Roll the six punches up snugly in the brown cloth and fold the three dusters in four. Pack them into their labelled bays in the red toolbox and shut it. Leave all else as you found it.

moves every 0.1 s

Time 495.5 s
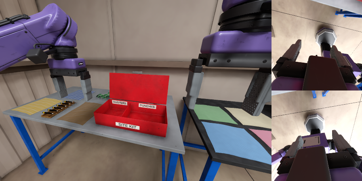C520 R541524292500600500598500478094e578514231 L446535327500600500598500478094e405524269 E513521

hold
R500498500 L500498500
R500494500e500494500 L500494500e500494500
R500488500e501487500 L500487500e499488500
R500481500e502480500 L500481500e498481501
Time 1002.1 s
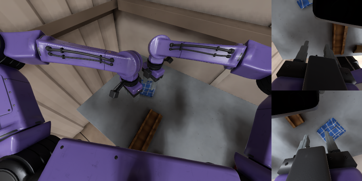C556 R517605331493600495436500577050e590539288 L495605313503600502564500423050e411534303 E509556

hold
R501501503500499500500 L502501502500499500500
R503502505500498500500 L505502504500498500500
R507504511500495500500 L511504508500495500500
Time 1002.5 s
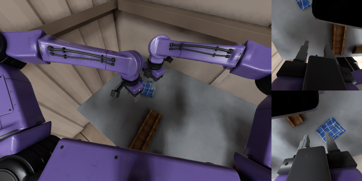C556 R518606332494600494435500576050e590539288 L495606313503600502565500424050e412534304 E509556

R510506517500492500500 L516506513500492500500
R514509524500489500500 L523509518500489500500
R517511529500487500500 L527511522500487500500
R518512532500486500500 L530512524500486500500e533504512
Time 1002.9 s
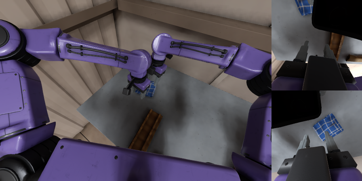C556 R523609342494600493425500566050e589544290 L504609320502600502575500434050e421533307 E509556

R519512533500485500500 L531512525500485500500e534506511
R519512534501485500500 L532512525500485499500e535508510
R519513534501485500500 L532512525501485499500e536508508
R519512534501485500500 L531512525501485499500e535509507
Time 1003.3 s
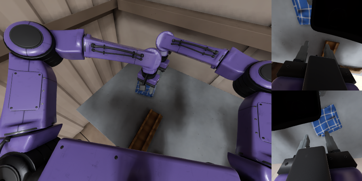C556 R529613353495600492415500552050e587551294 L514613329501600502585500448050e435535310 E509556

R518512532501486500500 L530511524501486500500e534510505
R516510528501488500500 L526510521500488500500
R513509523501490500500 L521508517500490499500
R509505516501493500500 L515506512501492499500
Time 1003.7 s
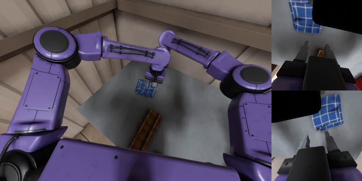C556 R535617364496600492407500537050e582557297 L525617337501600502593500463050e446539312 E509556

R505503510501495500500 L509503507501495499500
R502501505 L504502503
hold
R500500500
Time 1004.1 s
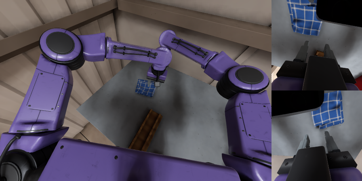C556 R537618366497600492406499534050e580558298 L527618339501600503594500466050e449540312 E509556

hold
hold
R500502500 L500501500500500500494
R499505500 L500504500500499500500
R498510499500499500500 L500510499
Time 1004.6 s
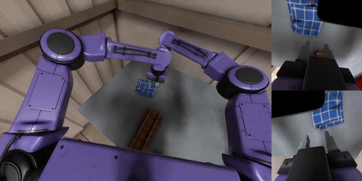C556 R536619366497600492406499534050e580558298 L527619339501600503594500467044e449540312 E509556

R498514499 L500515499500499500500
R498519498500498499500 L499520499500498500500
R497522499500498500500e499514502 L499522499e502509504
R496525498500498500500 L499524499500498500500e502512505
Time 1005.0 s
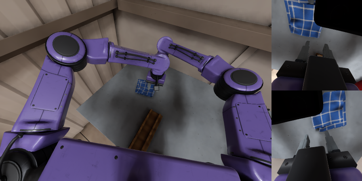C556 R535626365497600492405500531050e580561298 L526626338501600503595500468044e450543313 E509556

R497525498500498500500 L499525498500498500500e502513505
R497525498500498500500 L499525499500498500500
R498524498500498500500 L499525499500498500500
R498523499 L500523499
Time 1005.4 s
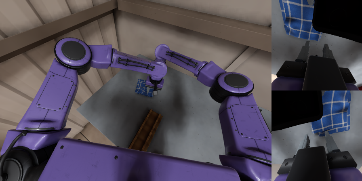C556 R534636365497600492404500529050e580567299 L526636338501600503596500471044e451547315 E509556

R499521500 L500520499
R499517500 L500516499
R500513499 L500512500
R500510499 L500510500
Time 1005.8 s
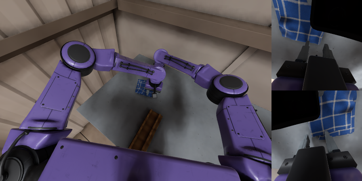C556 R534642365497600492404500529050e579570299 L526642338501600503596500471044e453550315 E509556

R500510499 L500509500
R500510500 L500510500
R500509500 L500510500e500508502
R500507500 L500508500
